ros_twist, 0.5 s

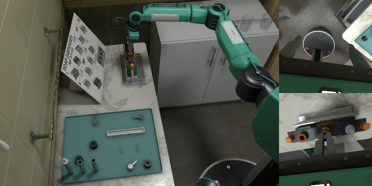R 230 -864 182, 13 -8 -99, -47 -88 1, 6. L 578 -17 360, 0 0 -100, 0 -100 0, 110. Base. Camera 793 47 1175, -34 -50 -79, -83 56 0

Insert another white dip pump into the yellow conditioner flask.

right_twist: {linear: {x: 0.000, y: 0.001, z: -0.022}, angular: {x: 0.00, y: 0.00, z: 0.00}}
right_gripper: {position: 0.001}
left_twist: {linear: {x: 0.000, y: 0.000, z: 0.000}, angular: {x: 0.00, y: 0.00, z: 0.00}}
left_gripper: {position: 0.110}
cmd_vel: {linear: {x: 0.000, y: 0.000}, angular: {z: 0.000}}
